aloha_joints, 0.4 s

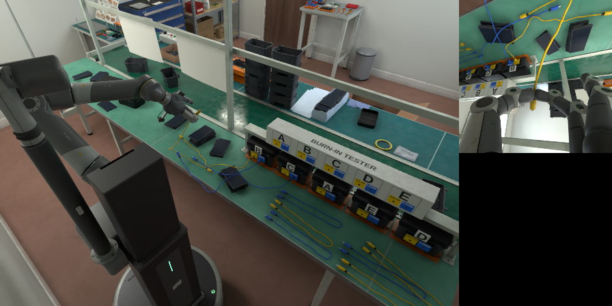R joints -22 52 -112 130 -114 -46 95, 180 -474 1094, -17 -64 -75, 95 -30 3, 0, tips 0 -14 158, 30 95 176, 0 7 161, -30 95 177. Torso joints 705. Base. Camera -714 204 1868, 52 -53 -68, -73 -68 -3
[-0.382, 0.907, -1.960, 2.263, -1.983, -0.807, 1.653, 0.00, 0.000, -0.014, 0.158, 0.030, 0.095, 0.176, 0.000, 0.007, 0.161, -0.030, 0.095, 0.177, 0.705, 0.000, 0.000, 0.000]

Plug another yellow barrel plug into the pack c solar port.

[-0.505, 0.849, -2.206, 2.160, -2.028, -0.897, 1.533, 0.00, 0.000, -0.002, 0.151, 0.030, 0.094, 0.176, 0.000, -0.011, 0.149, -0.030, 0.095, 0.176, 0.704, 0.000, 0.000, 0.000]
